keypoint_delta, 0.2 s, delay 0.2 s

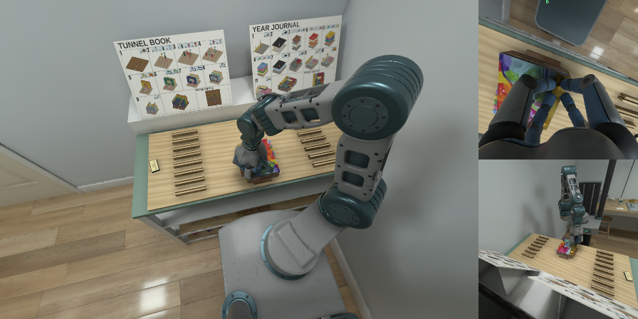R 41 654 366, 1 100 0, -98 1 19, 20, tips 0 -20 158, 19 0 157, 0 19 157, -20 0 158. Base. Head -10 58. Camera 737, 0 85 53, 100 0 0

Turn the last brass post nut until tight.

R500499500472500486529500515t500508497i488500495m500488494r513500494 B500500500
